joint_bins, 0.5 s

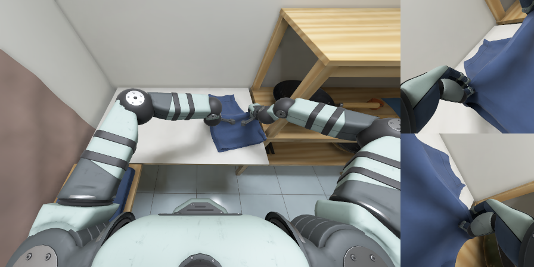R joints 101 51 64 103 44 37 -53, 584 -271 75, 17 -17 -97, 99 5 16, 3, tips 15 34 103, 17 51 106, 2 49 105, -11 44 103. L joints 100 -4 67 80 61 33 -4, 573 -70 79, 17 -8 -98, -99 -3 -17, 0, tips 14 -37 102, 18 -50 105, 3 -48 105, -11 -45 103. Torso joints 647. Base. Head 0 57. Camera 125 -2 627, 54 0 -84, 0 -100 0

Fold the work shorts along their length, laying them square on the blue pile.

132 131 129 133 129 131 130 0 128 128 128 128 128 128 128 127 128 128 128 128 133 128 130 133 133 131 133 0 128 128 128 128 128 128 128 128 128 128 128 128 128 128 128 128 128 128
